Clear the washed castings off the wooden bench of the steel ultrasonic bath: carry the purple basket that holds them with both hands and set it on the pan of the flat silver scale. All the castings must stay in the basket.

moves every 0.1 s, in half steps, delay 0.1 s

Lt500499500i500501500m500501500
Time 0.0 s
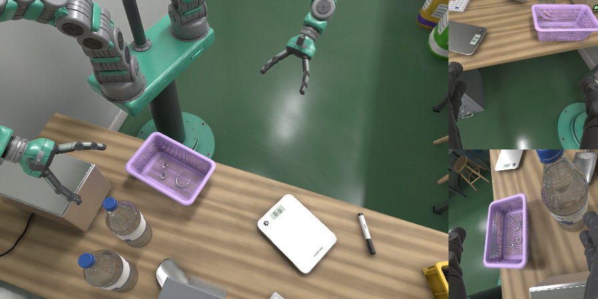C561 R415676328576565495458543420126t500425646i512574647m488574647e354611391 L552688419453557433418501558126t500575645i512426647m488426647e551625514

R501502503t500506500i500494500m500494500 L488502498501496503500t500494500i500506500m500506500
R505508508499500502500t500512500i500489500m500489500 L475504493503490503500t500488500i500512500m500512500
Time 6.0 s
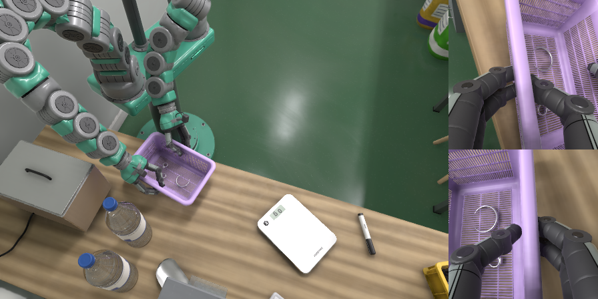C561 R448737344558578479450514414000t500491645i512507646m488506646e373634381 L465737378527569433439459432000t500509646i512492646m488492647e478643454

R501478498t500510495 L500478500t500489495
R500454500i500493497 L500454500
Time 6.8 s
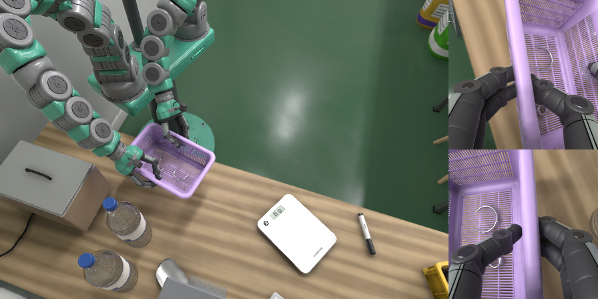C561 R448722344558578479450514414000t500491645i512507646m488506646e376622389 L465722378527569433439459432000t500509646i512492646m488492647e478632460

hold
Le488492498
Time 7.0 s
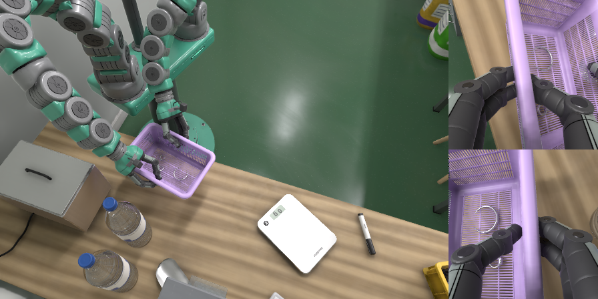C561 R448722344558578479450514414000t500491645i512507646m488506646e376622389 L465722378527569433439459432000t500509646i512492646m488492647e478632460

Le476482495
Le470478495
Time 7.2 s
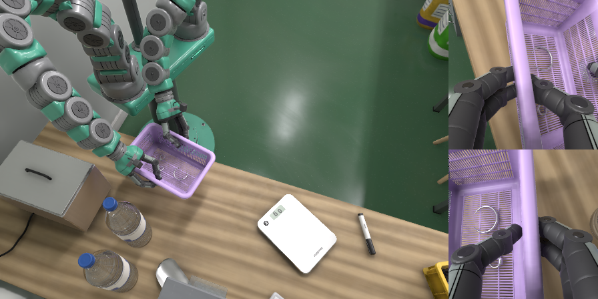C561 R448722344558578479450514414000t500491645i512507646m488506646e376622389 L465722378527569433439459432000t500509646i512492646m488492647e477631460

R500500500 Le469480497
Le468480499
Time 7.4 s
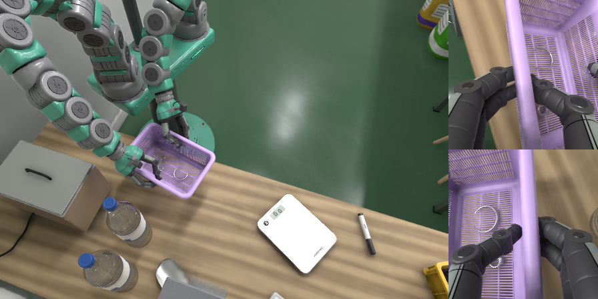C561 R448722344558578479450514414000t500491645i512507646m488506646e376622389 L465722378528569433439459432000t500509646i512492646m488492647e474629459

Le467482498
Le466482500
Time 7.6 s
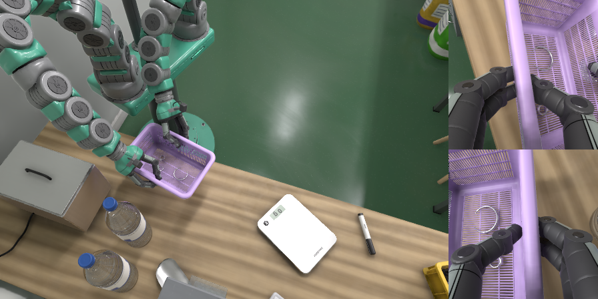C561 R448722344558578479450514414000t500491645i512507646m488506646e376622389 L465722378528569433439459432000t500509646i512492646m488492647e468626459

Le464484499
Le464486499
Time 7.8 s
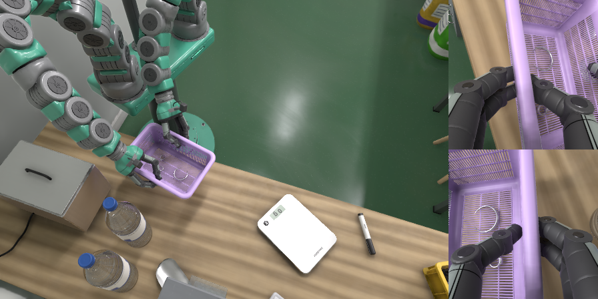C561 R448722344558578479450514414000t500491645i512507646m488506646e376622389 L465722378527569433439459432000t500509646i512492646m488492647e465624459

Le463488501
Le463490501
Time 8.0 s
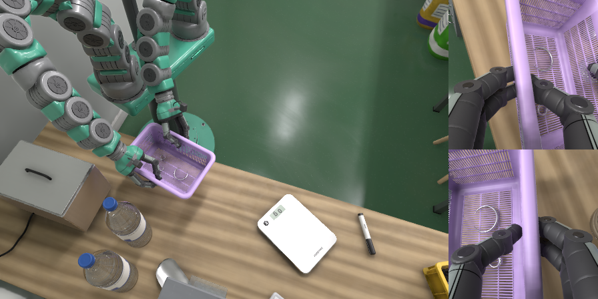C561 R448722344558578479450514414000t500491645i512507646m488506646e376622389 L465722378527569433439459432000t500509646i512492646m488492647e461623459

Le465492502
R510498497 L511500498
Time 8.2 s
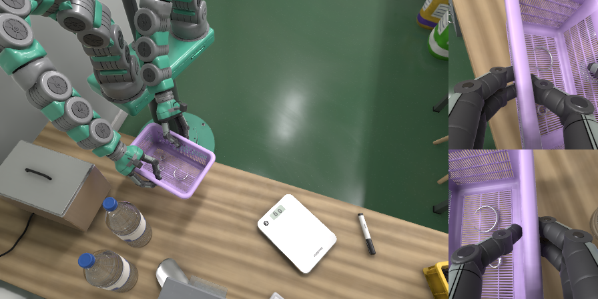C561 R448722344558578479450514414000t500491645i512507646m488506646e376622389 L465722378528569433439459432000t500509646i512492646m488492647e457622459

R528496493 L528498493e509498499
R552494487500502500500 L554494488e535498498
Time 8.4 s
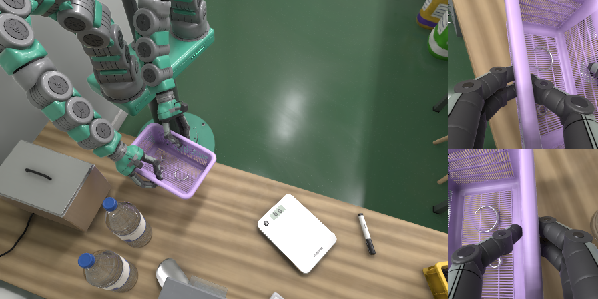C561 R450722343558578479450514414000t500491645i512507646m488506646e376622388 L467722378527569433439459432000t500509646i512492646m488492647e457622459

R571494482 L575492483500502500500e555498497
R588492477498502499500 L592490477e570500494
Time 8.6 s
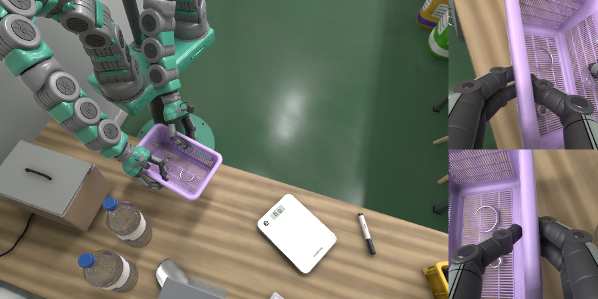C561 R458721341558579478450514415000t500491645i512507646m488506646e385621385 L475721376527569433439459432000t500509646i512492646m488492647e463622459

R600492471498502499500 L602492472500504500500e578502491
R606494469 L610492469e581506490
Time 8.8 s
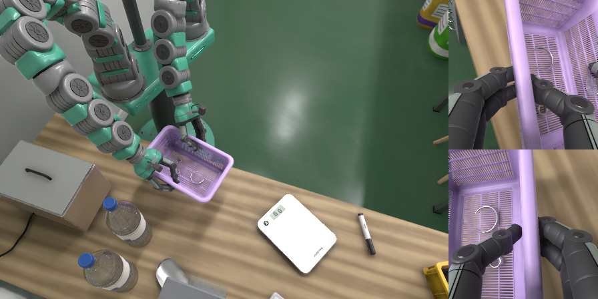C561 R466720339558578478449513415000t500491645i512507646m488506646e389620384 L482721373527570433439459433000t500509646i512492646m488493646e466622458

R606496467500502500500t500511495m500495498 L611494467e580508487
R606494463498504499500 L610494462498502499500e575512483
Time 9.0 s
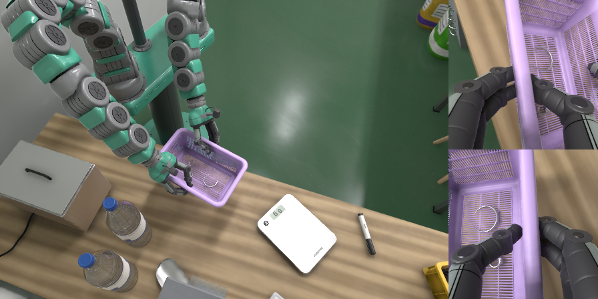C561 R477720336558579478449514415000t500491645i512507646m488506646e400620380 L494720370526570433438459433000t500509646i512492646m488492647e474622457

R605496460 L611494460
R603498458 L610492458498502499500
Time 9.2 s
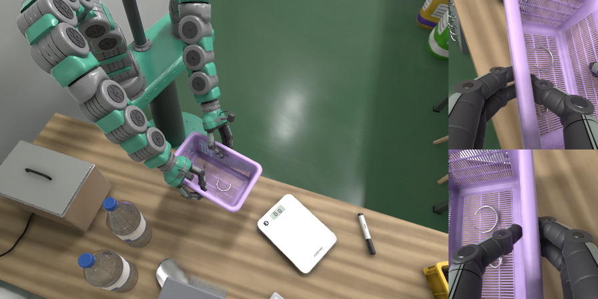C561 R491719331557579477448513416000t500491645i512507646m488507646e416620376 L508719365526569433437459434000t500509646i512492646m488493646e484624453

R602498455499502497500 L609496455
R602498451499504497500 L610494451498502499500
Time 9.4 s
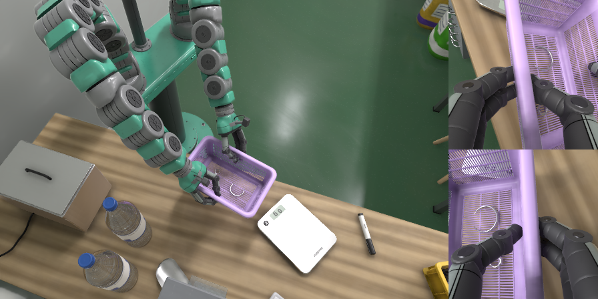C561 R501719326557579477448513416000t500491645i512507646m488507646e427621373 L519719360526569433437459434000t500509646i512493646m488493646e488626449

R601502448 L607496448e552532464
R598498443 L604496445e563538464
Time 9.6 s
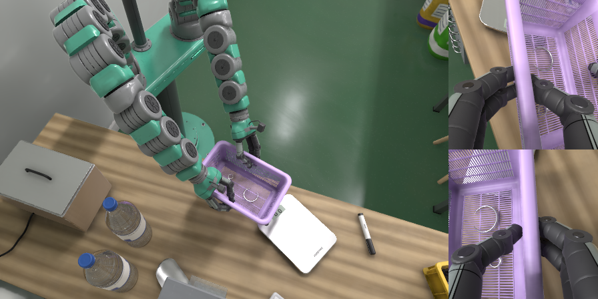C561 R512719321557579476447514417000t500491645i512507646m488507646e438623370 L530719355525569433437459434000t500509646i512493646m488493646e492629445

R596502442498502499500 L603498442498502499500e574542468
R593502439 L602496440e586546470
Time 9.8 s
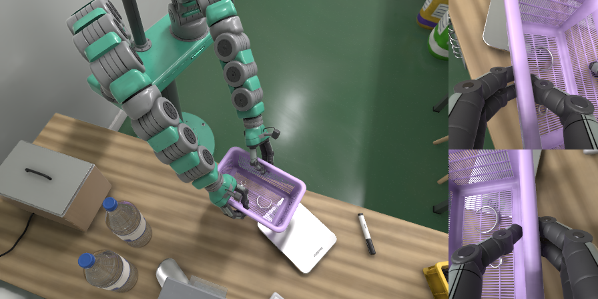C561 R520719317557579477447514417000t500491645i512507646m488507646e443625369 L538719351525570433436459434000t500509646i512493646m488493646e495632443

R592504436 L602498438497502501500e593554473
R589504433 L597498434e597560474
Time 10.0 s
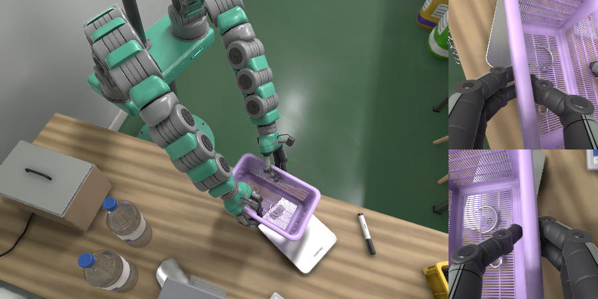C561 R533720309557579476446514417000t500491645i512507646m488507646e458630365 L550720343524570433436459435000t500509646i512493646m488493646e508640438

R587508432 L592504432e599564471
R581512432 L584508435e586566464
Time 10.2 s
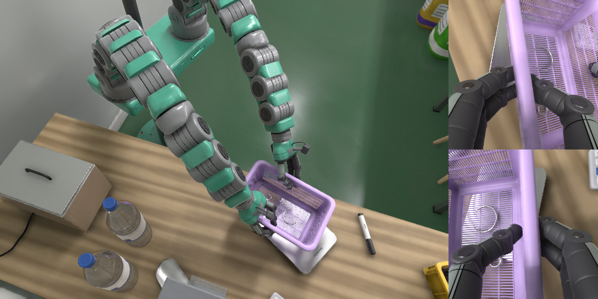C561 R540720304557579476446514417000t500491645i512507646m488507646e462633364 L558720338524570433436459435000t500509646i512493646m488493646e513643437

R572514437 L577510437e570568460
R563520440 L570516443e554576458
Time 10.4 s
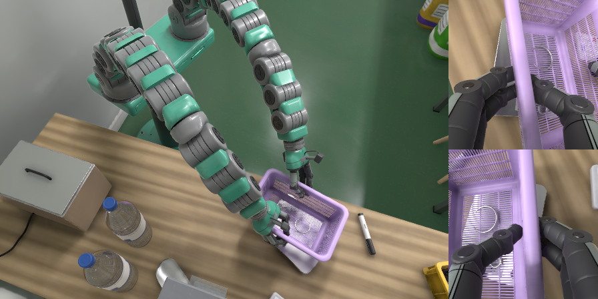C561 R550722296557579476446513417000t500491645i512507646m488507646e473643358 L568721329524570432436459435000t500509646i512493646m488493646e525654431

R552532451 L560530454e541586464
R541542460499502497500 L546542462
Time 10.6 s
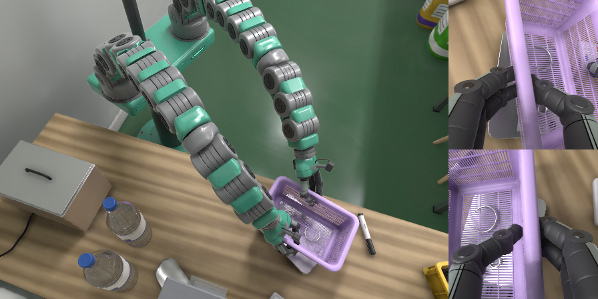C561 R557724291557579476446513417000t500491645i512507646m488507646e479651354 L575724324523570432436459435000t500509646i512493646m488493646e530663427

R520546475 L528542476
R506538485 L511534489
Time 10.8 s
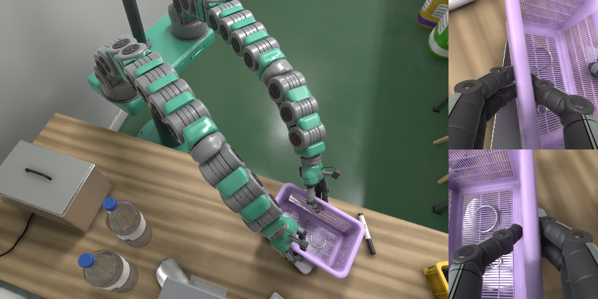C561 R560729288557578476446514417000t500491645i512507646m488507646e481657352 L578729321524570432436459435000t500509646i512493646m488493646e533671424

R500528494 L503526499
R497516497 L502516501
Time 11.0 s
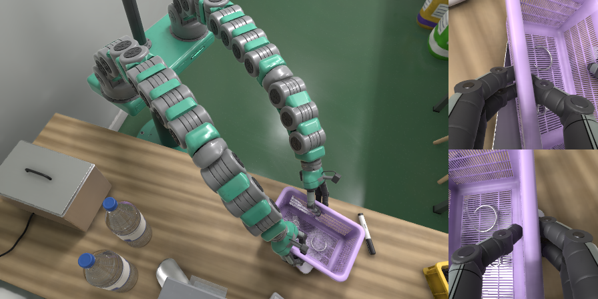C561 R560732288557578475446514417000t500491645i512507646m488507646e481659352 L578731321524569432436459436000t500509646i512493646m488493646e533673424

R496508499 L502506501
L502500501
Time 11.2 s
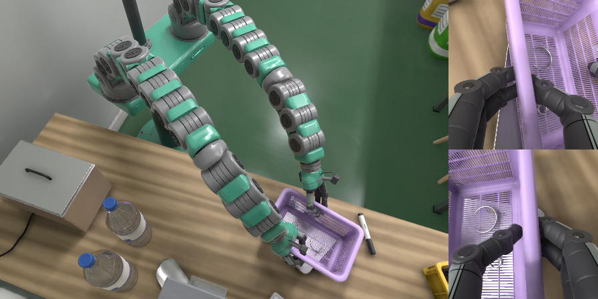C561 R560733287558578475446514417000t500491645i512507646m488507646e482660352 L578733321524569432436458436000t500509646i512493646m488493646e533674424

hold
hold
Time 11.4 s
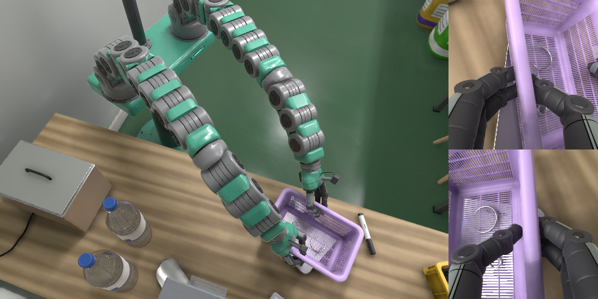C561 R560733287558578475446514417000t500491645i512507646m488507646e482660352 L578733321524569432436458436000t500509646i512493646m488493646e533674424

R500500500 L500500500
hold
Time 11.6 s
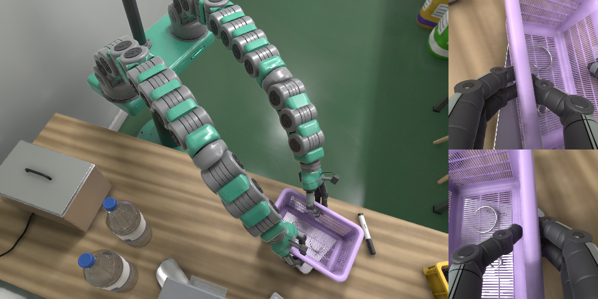C561 R560733287558578475446514417000t500491645i512507646m488507646e482660352 L578733321524569432436458436000t500509646i512493646m488493646e533674424

hold
hold
